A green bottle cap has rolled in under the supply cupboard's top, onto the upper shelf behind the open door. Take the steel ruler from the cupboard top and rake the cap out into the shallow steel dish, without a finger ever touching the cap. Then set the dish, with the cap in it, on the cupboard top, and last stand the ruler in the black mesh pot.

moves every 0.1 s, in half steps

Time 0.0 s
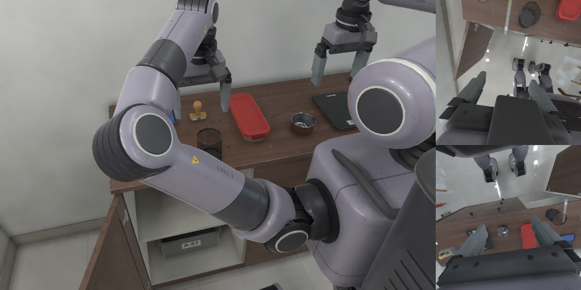C542 R570599417500600500403500475094e640557408 L491601393499600500597501525094e474564325

hold
L504504505502496495500
L512512512503490488500
L519522520506484478500
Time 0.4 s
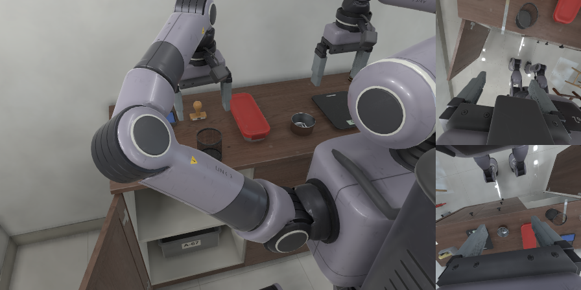C542 R570599417500600500403500475094e640557408 L492602394503600501596497528094e473565325

L526528526508480473500
L527528528511478469500
L528526530511476469500
L526526530510476467500
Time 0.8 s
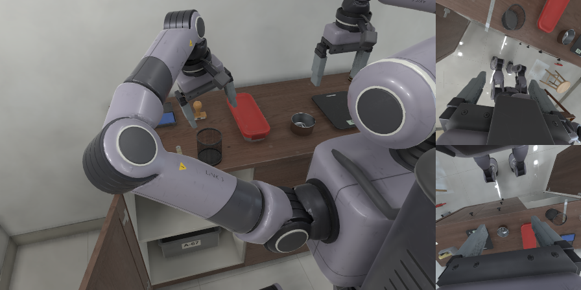C542 R570599417500600500403500475094e640557408 L498609400525596512586473543094e469570325

L525526529510476467500
L523526529511476469500
L521524528511476469500
L521524528509478470500
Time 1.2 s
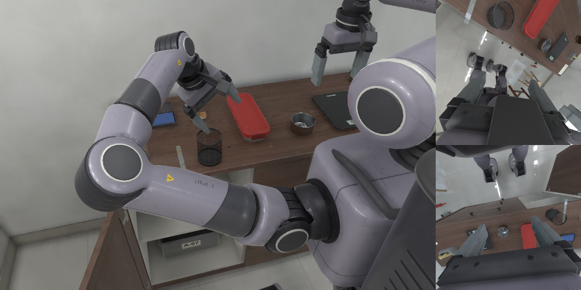C542 R570599417500600500403500475094e640557408 L502614406543587524569451554094e464577324

L519524529509478470500
L517522530508476468500
L514522529510476467500
L513520527510476467500
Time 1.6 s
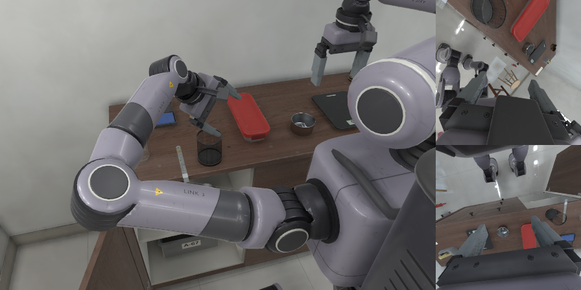C542 R570599417500600500403500475094e640557408 L505619413556574538547434559094e459587322

L513520525509476470500
L511520526509476470500
L508518525508476468500
L506518524508476468500
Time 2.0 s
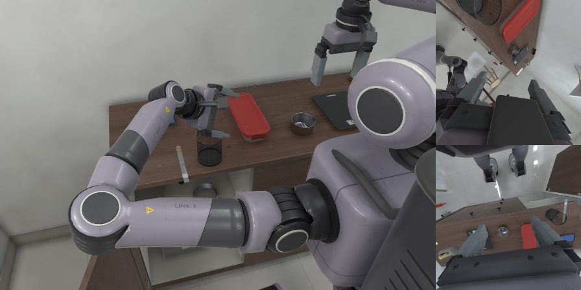C542 R570599417500600500403500475094e640557408 L507623417562560551523424561094e456598320

L504518524506476469500
L502518525506478469500
L501516523508478468500
L498516520508476468500
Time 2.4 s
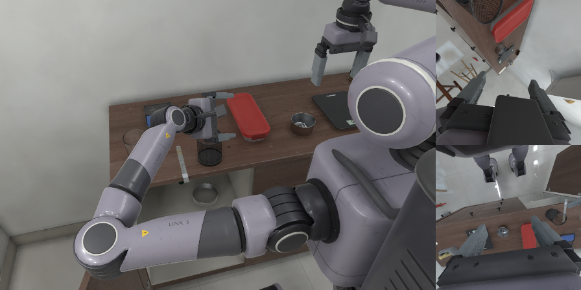C542 R570599417500600500403500475094e640557408 L507627422564543564496419558094e454616318

L495516519506476469500
L493518518504476468500
L492518516506476467500
L489520515506476467500
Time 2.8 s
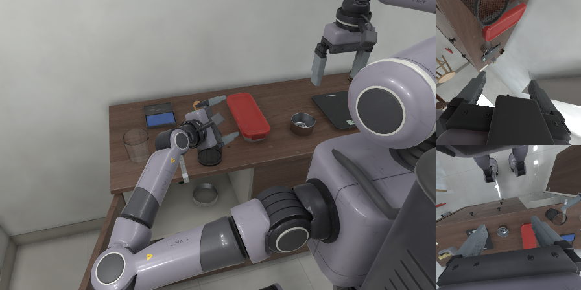C542 R570599417500600500403500475094e640557408 L506631426560525576467421552094e457635316

L488518512504476468500
L487518510502476469500
L486520508502476469500
L483524507502476469500
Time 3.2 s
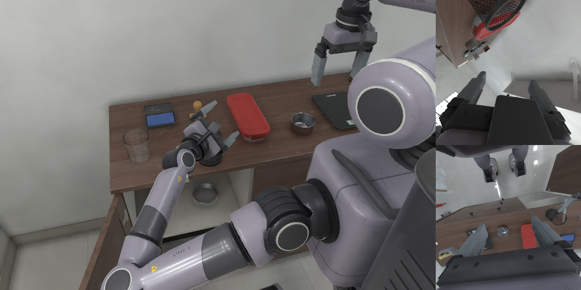C542 R570599417500600500403500475094e640557408 L503636429548509587439432540094e461642311

L483524505502476469500
L483524501502476469500
L482526499501476467500
L483530496499476468500e487460495
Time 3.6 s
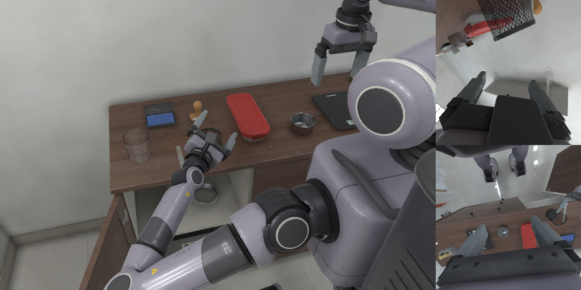C542 R570599417500600500403500475094e640557408 L500640429535499594421446529094e462642308

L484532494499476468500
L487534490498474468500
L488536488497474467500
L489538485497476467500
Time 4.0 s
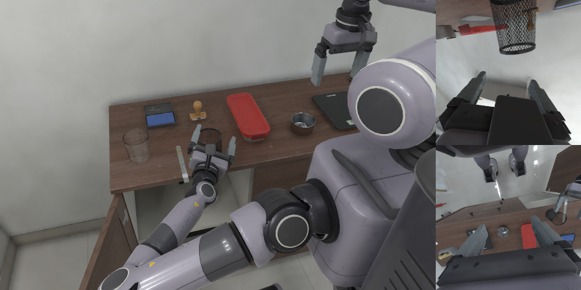C542 R570599417500600500403500475094e640557408 L498647427517494598407466514094e461638307

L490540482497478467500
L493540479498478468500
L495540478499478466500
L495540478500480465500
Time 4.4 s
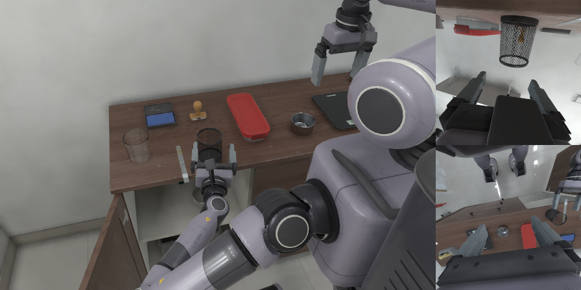C542 R570599417500600500403500475094e640557408 L496657422497494600400493497094e467649303

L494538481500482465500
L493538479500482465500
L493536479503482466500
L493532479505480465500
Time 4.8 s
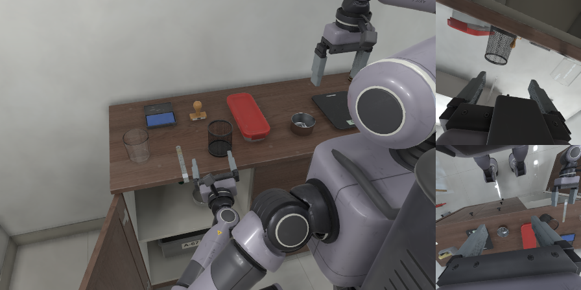C542 R570599417500600500403500475094e640557408 L495664418484495599402514485094e478659297

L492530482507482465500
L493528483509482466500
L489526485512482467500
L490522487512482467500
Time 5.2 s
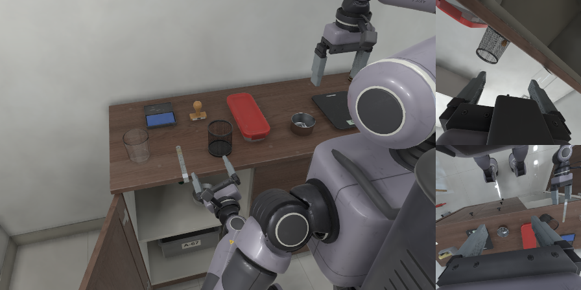C542 R570599417500600500403500475094e640557408 L493671414468494595413542474094e490668293

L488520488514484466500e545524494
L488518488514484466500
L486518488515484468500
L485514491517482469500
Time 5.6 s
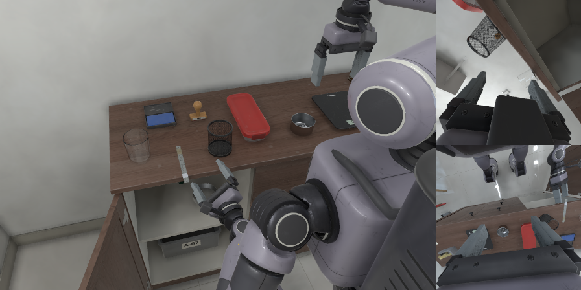C542 R570599417500600500403500475094e640557408 L491674412456494590429564470094e500672292

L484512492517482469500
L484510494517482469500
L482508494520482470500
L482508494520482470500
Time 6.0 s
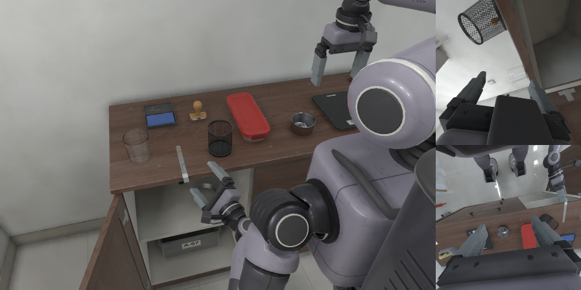C542 R570599417500600500403500475094e640557408 L487676410443493582450582472094e509677294

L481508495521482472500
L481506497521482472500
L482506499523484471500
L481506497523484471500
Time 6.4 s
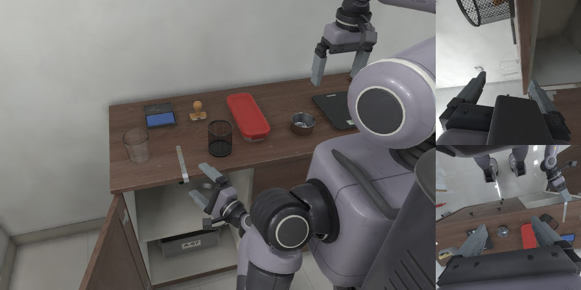C542 R570599417500600500403500475094e640557408 L483678410432494573471594481094e516681297

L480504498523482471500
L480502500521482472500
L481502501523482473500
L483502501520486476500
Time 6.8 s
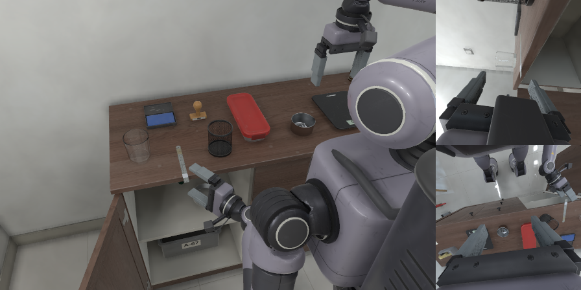C542 R570599417500600500403500475094e640557408 L479678410423498563492600494094e523684302

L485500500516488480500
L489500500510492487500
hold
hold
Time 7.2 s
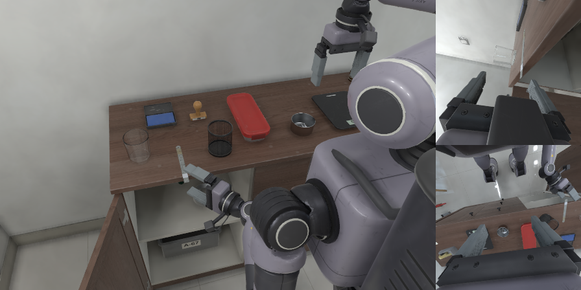C542 R570599417500600500403500475094e640557408 L477678410420500560500600500094e526686306

L500502500500500500462
L500510504
L497520508500498500460
L493526514
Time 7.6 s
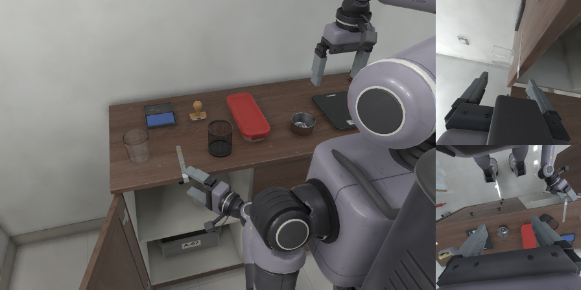C542 R570599417500600500403500475094e640557408 L477681411419500559500600500070e526686307

L490528517500498500460
L487520516500500500469
L487514514500500500477
L488506512
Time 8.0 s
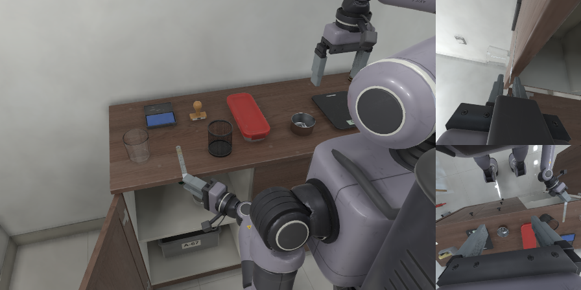C542 R570599417500600500403500475094e640557408 L474685414419500559500600500022e525687310

L491502510
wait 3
L500500500500500500478
hold
hold
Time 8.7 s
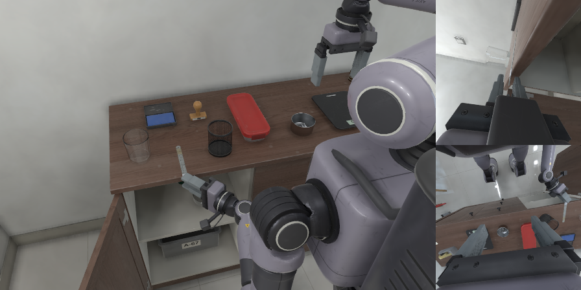C542 R570599417500600500403500475094e640557408 L473685415419500559500600500022e524687311

hold
hold
hold
hold
hold
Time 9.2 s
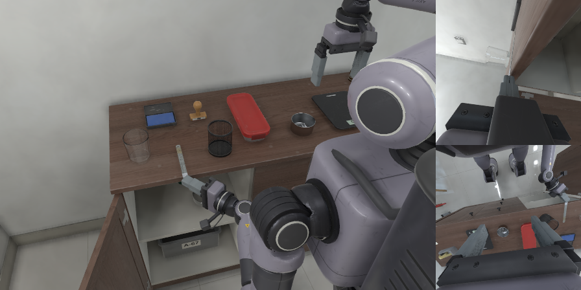C542 R570599417500600500403500475094e640557408 L473685415419500559500600500000e524687311

Le483498501
Le467498499
L500502500e459496500
R497506499498500501460 L501500497e461494499
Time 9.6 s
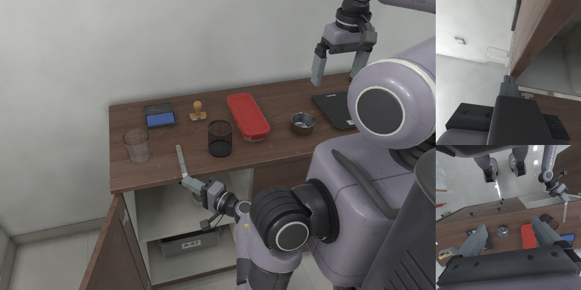C542 R570599417500600500403500475094e640557408 L473685415419500558500600500000e519687311

R494528496492506508460 L502494488500498500500e477494492
R487554495487510516460 L504484472499496503500
R484578492483514522500 L506474448499490507500
R478592483479518526461e537534541 L505464424500484511500
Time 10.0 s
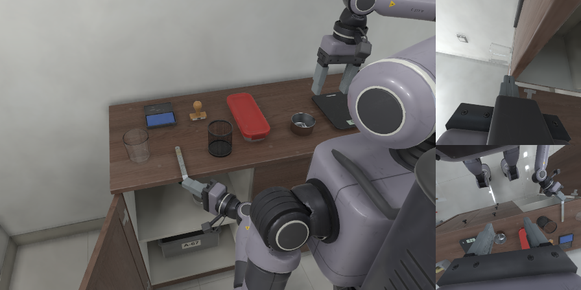C542 R568608416491599492402489482054e644561413 L474682410417498556498600500000e517685307

R475602476477520527500e536538539 L507460404498478512500
R473604472477520527500e530542540 L509460392497474512500
R473606468476520525500e521546539 L511468387492472512500
R472604464474520526500e514548538 L512486389489474509500
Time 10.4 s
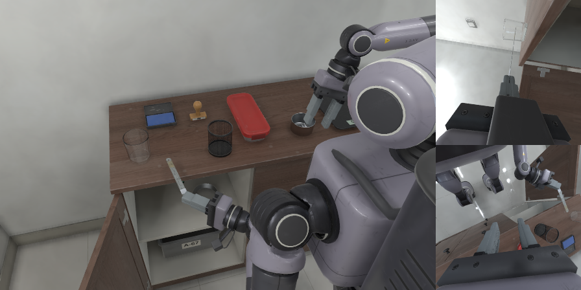C542 R562630410471593479405470499040e650569421 L476674388409492542490599496000e523680294

R469604463474520526500 L512516406480478500500
R467604462476520525500 L512544430473484492500
R465600463475520523500 L508558468468492485500
R463594464475520523500 L505560502468500481500
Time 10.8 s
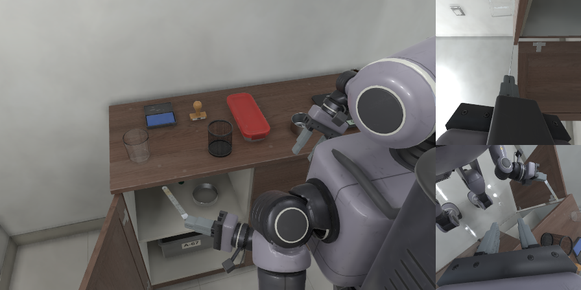C542 R556651402451581468413456520040e650581428 L479681374405502532495597477000e529673284

R462590466473520524500 L501552528468506476500
R461584473473520524500 L498542542470510476500
R459576480475520523500 L498530551473514477500e490528539
R460570487476522525500 L495524556473516477500e483532546
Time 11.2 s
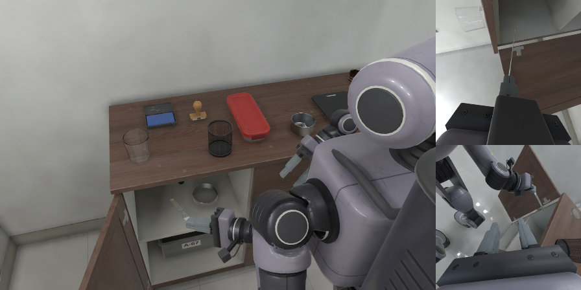C542 R549667396436567463423449538040e644596434 L478689380409522534507591459000e530678290

R458564494476522525500 L494518557471518477500e477532553
R460556502476520525500 L494514559473518477500e473530559
R458550509476520525500 L493512560475520476500
R459546515476520525500 L492510558475524478500
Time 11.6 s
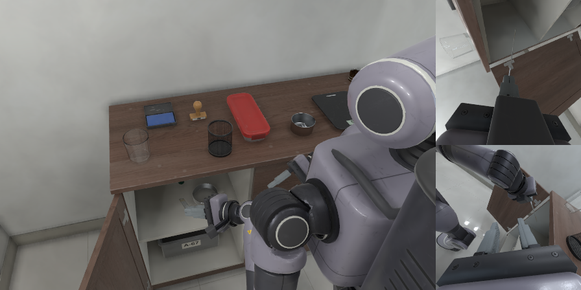C542 R540679395420548463440445558040e645623437 L477693392418543537515580441000e524684302

R461542521476522525500 L491508551478528479500
R464538528478522525500e536674431 L493508546483528479500
R461534532478520525500e523664406 L492508538485530480500
R464532533478520525500e506646391 L491510530490532481500
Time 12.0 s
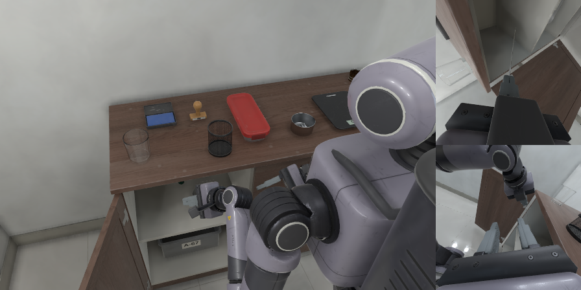C542 R530688401407524471462448576040e652659423 L474695403435562544513566426000e514686311

R471524529481518521500 L490512517494534481500
R480518524485514515500 L492514508499536481500
R488508514 L494514496501536482500
R495502504497502503500 L495514489506534482500
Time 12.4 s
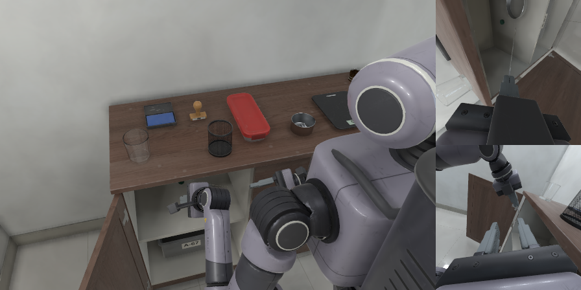C542 R526692406403510478476453585040e650675408 L472697405457571556503563423000e503681306

L496512486507528486500
L496510486507520491500
Le495486478
hold
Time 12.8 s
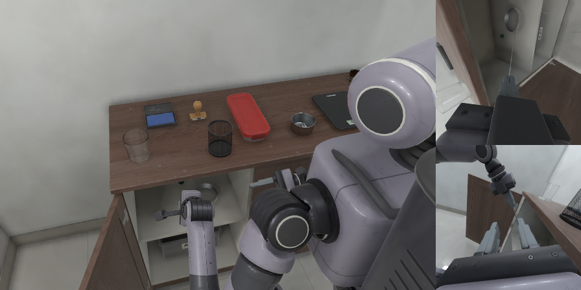C542 R526692406403510478476453585040e650675407 L471699402471571564496566425000e498675297

hold
hold
R502502499 L500502500
R500508500e503510501 L500508500e502510499
R500518500e501520502 L500520500e500520500
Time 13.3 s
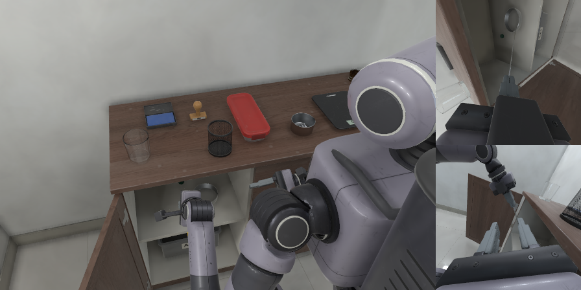C542 R526692406403510478476453585040e650676407 L471700402471571564497566425000e499676297

R500528500e501530502 L500528500e500530500
R500536500e501536502 L500536500e499536498
R500546500e499544498 L500544500e502542499
R500554500e499550492 L500554500e504544498
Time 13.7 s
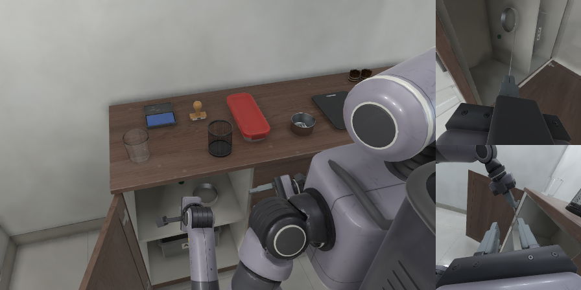C542 R526700406403510478476453585040e650683407 L471707402471571564497566425000e499683297

R500554500e498550490 L500554500e504544498
R500546500e498546496 L500548500e501542497
R500542500e500542500 L500542500e499542498
R500542500e501542502 L500542500e499542498
